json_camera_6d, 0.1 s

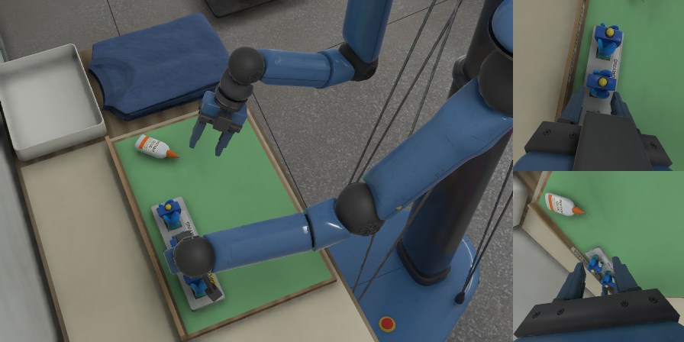R -111 -59 1556, -40 70 59, 91 28 29, 50. L -151 175 1505, -17 8 98, 92 -34 19, 50. Base. Camera 1403, -1 -57 -82
{"right": {"position": [-0.111, -0.059, 1.556], "rotation": [-0.033, -0.658, 0.753, 0.914, 0.284, 0.288], "gripper": 0.050}, "left": {"position": [-0.151, 0.175, 1.505], "rotation": [-0.348, -0.937, 0.012, 0.921, -0.340, 0.188], "gripper": 0.050}, "base": [0.000, 0.000, 0.000]}

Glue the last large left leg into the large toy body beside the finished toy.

{"right": {"position": [-0.111, -0.059, 1.556], "rotation": [-0.033, -0.658, 0.753, 0.914, 0.284, 0.288], "gripper": 0.050}, "left": {"position": [-0.149, 0.174, 1.495], "rotation": [-0.348, -0.937, 0.012, 0.921, -0.340, 0.188], "gripper": 0.050}, "base": [0.000, 0.000, 0.000]}
